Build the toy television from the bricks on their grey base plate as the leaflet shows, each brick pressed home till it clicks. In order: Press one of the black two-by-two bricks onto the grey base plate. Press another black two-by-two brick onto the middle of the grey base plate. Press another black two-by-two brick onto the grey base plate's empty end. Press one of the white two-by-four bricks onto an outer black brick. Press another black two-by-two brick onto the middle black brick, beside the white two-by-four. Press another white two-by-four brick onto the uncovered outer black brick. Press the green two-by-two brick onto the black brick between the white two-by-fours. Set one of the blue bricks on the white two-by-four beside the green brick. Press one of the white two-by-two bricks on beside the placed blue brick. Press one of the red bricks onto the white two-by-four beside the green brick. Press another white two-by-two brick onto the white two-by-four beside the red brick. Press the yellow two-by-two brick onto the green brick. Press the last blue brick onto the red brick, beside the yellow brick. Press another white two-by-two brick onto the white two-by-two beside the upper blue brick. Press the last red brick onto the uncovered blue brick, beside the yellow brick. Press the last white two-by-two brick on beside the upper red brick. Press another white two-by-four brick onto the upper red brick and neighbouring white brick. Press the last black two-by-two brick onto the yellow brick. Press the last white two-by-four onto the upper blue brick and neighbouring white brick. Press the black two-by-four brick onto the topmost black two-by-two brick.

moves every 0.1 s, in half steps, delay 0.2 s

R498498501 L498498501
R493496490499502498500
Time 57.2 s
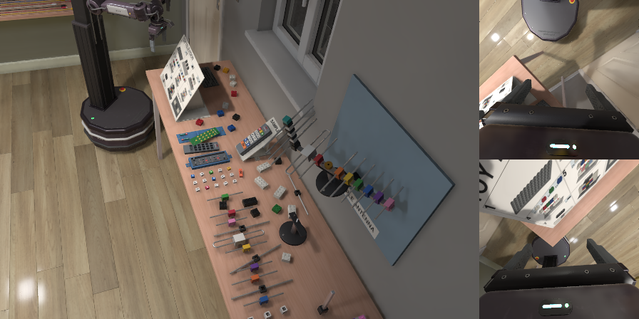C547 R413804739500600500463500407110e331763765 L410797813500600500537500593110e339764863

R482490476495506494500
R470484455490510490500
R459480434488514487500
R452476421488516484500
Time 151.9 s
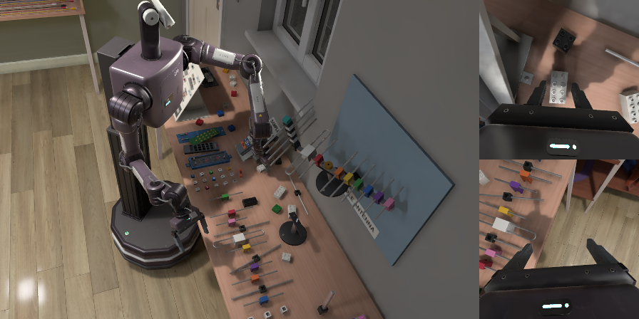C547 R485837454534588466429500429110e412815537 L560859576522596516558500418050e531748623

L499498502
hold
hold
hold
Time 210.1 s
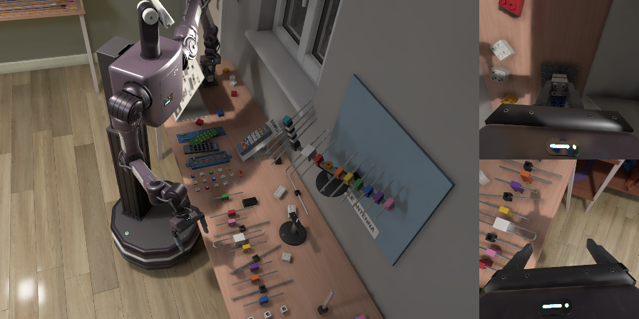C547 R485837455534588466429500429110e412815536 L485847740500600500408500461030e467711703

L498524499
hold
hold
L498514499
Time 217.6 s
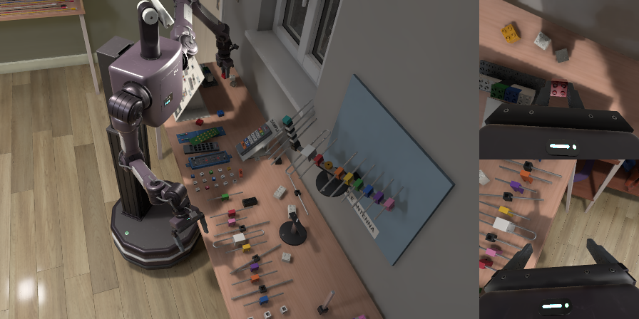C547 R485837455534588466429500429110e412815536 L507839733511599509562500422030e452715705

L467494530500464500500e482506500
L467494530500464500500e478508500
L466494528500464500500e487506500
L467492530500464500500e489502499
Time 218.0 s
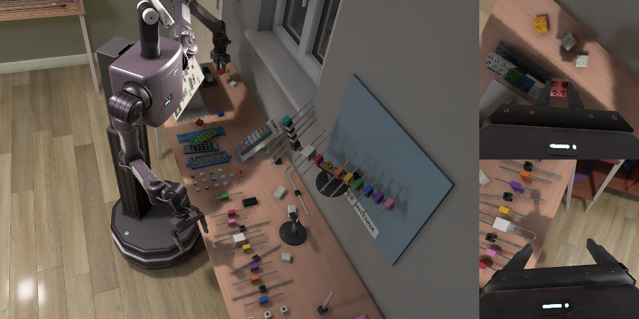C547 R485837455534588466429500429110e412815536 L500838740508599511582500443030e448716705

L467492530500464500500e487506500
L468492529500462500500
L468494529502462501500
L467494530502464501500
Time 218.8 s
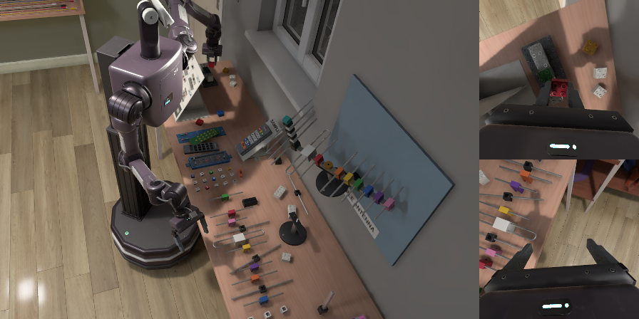C547 R485837455534588466429500429110e412814536 L486836754500599514600500497030e442718705

L469496527500464500500
L470502523500466500500
L478510521500470500500
L485520512502484501500
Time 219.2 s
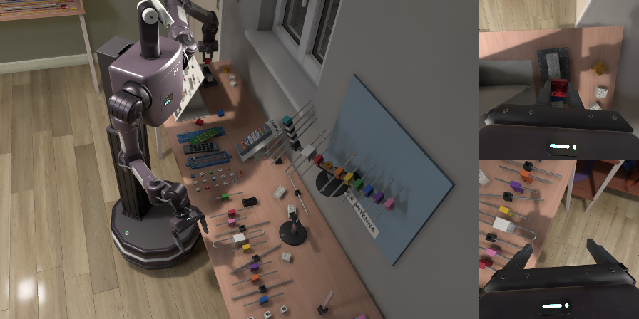C547 R485837455534588466429500429110e412814536 L478835760496599513597500525030e441720705

L493526505502496501500
L495518502
hold
hold
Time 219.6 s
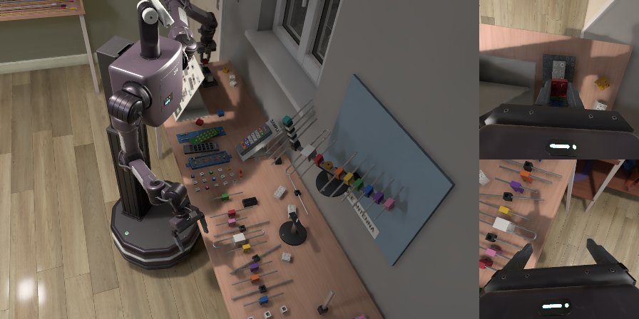C547 R485837455534588466429500429110e412814536 L475839764494599513592500539030e443724707

hold
hold
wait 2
L496504500
L495510502
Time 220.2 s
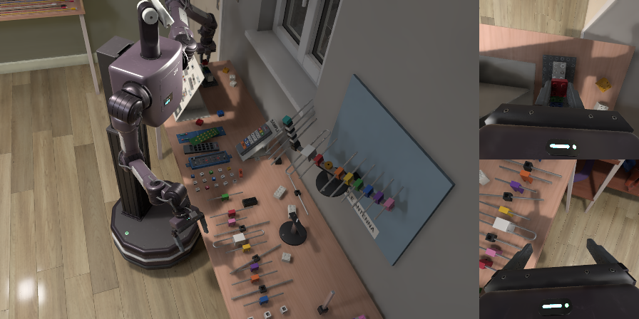C547 R485837455534588466429500429110e412814536 L475840764494599513592500539030e443724707

L497518501e499516502
L497522496
L501520494
L501516494
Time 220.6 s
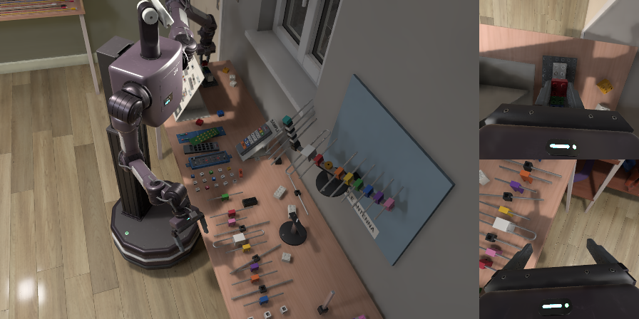C547 R485837455534588466429500429110e412815536 L475842764494599513592500539030e443727707

L500512496
L496506498
L498502499
hold
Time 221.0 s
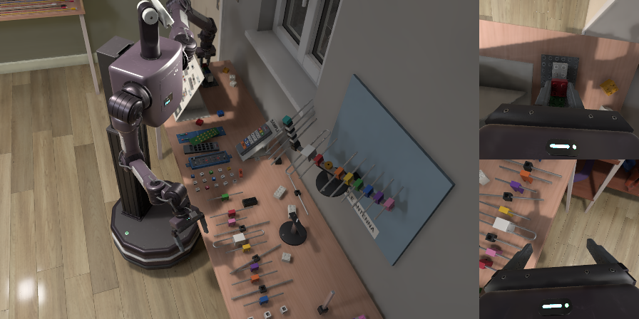C547 R485837455534588466429500429110e412815536 L475847763494599513592500538030e444729708

hold
hold
L498500499
hold
hold
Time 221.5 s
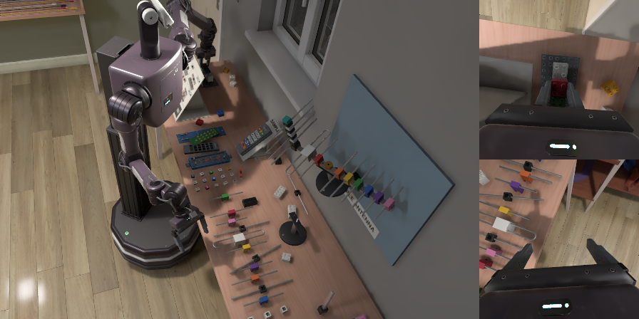C547 R485837455534588466429500429110e412815536 L475847763494599513592500539030e444729708

L498508499
L497516501
L497520501
L496522503
L496524503
L498522504
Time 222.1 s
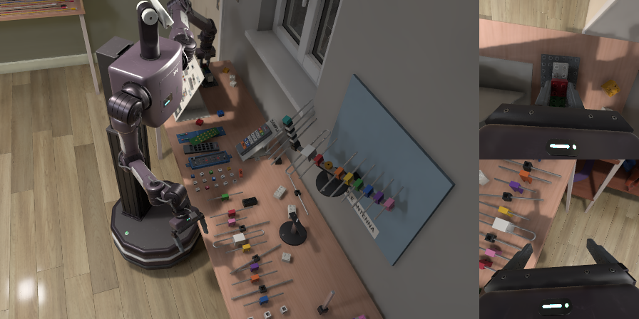C547 R484837454534588466429500429110e412815536 L475848763494599513592500539030e445730708

L497512501
L498502499
L498500499
hold
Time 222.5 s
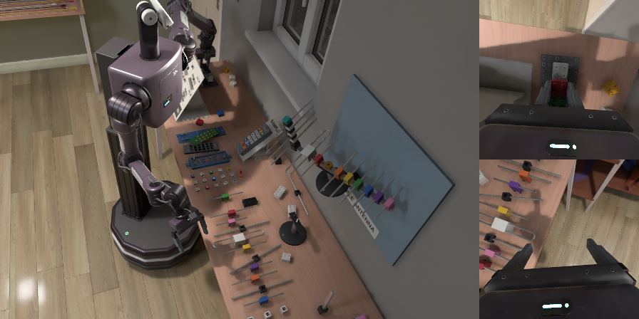C547 R484837454534588466429500429110e412815536 L475848763495599514592500539030e445730708

hold
L498500499501498498520
hold
L498500499500500500500
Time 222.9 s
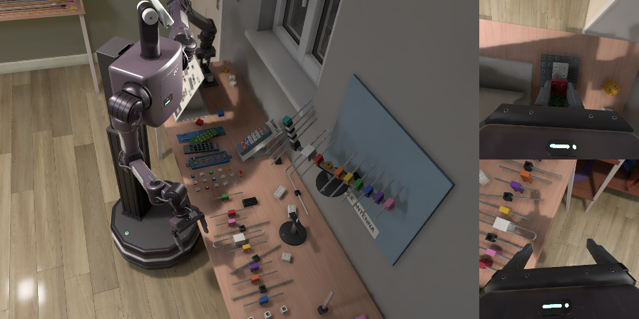C547 R485837455534588466429500429110e412815536 L475848763494599513592500539030e445730708

hold
hold
hold
hold
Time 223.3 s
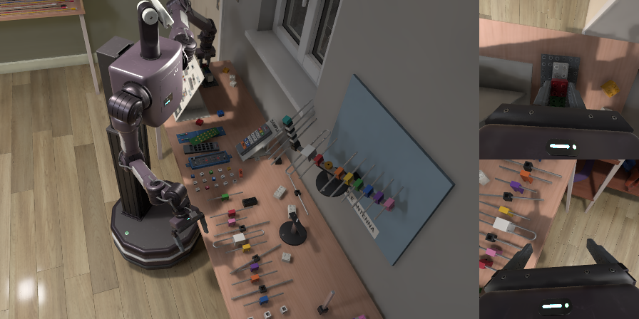C547 R485837455534588466429500429110e412815536 L475848763495599513592500539042e445730708

hold
L498476499
L499456497
L506450492500504500500
L519456489501512498500
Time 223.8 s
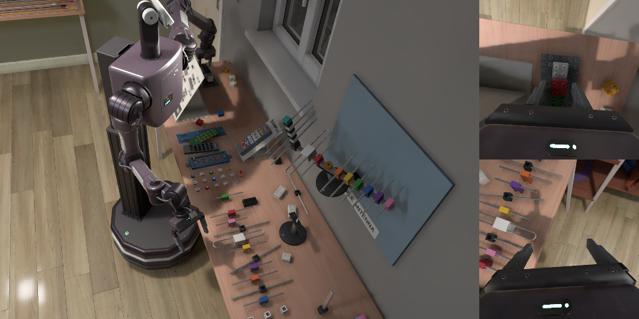C547 R485837455534588466429500429110e412815536 L475846763495599513592500539050e444728708

L534474481503522499500
L546494476504532497500e503494499
L554506473504536497500e508500502
L555508472505536498500e514500503
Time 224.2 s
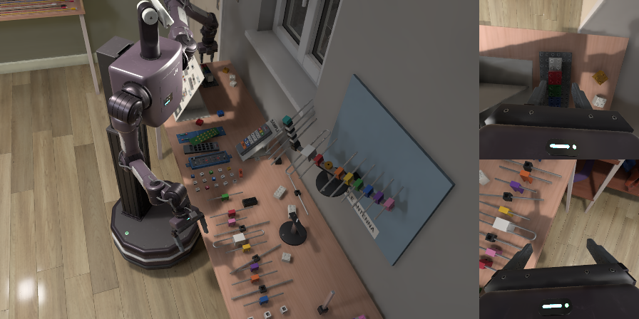C547 R484837455534588466429500429110e412815536 L479837761496599515595499530050e442722706

L556508470505536498500
L556508470505536498500
L556510470505536498500
L556510470505536498500
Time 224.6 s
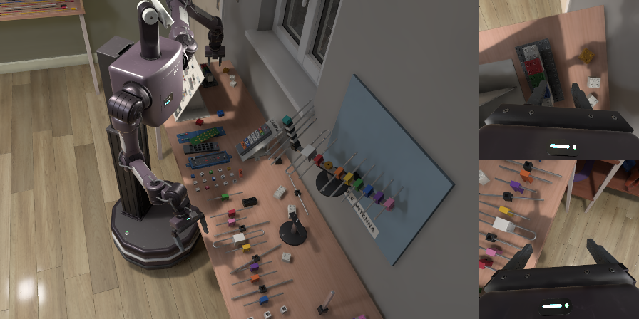C547 R485837455534588466429500429110e412815536 L492839755502598518600497502050e445722707

L556510470505536498500
L556510470506536501500
L556508470506536501500e527510505
L556510470507536499500e525512504
